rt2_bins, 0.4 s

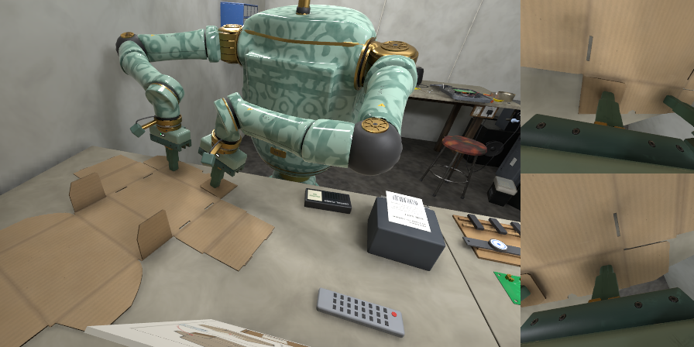R 412 -201 15, 1 -1 -100, 6 -100 1, 0. L 402 -45 21, 1 -26 -96, 5 -96 26, 0. Base. Camera 819 359 414, -72 -46 -53, -57 82 6

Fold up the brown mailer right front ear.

0 129 84 152 128 128 128 255 128 128 127 127 128 128 255 128 128 128
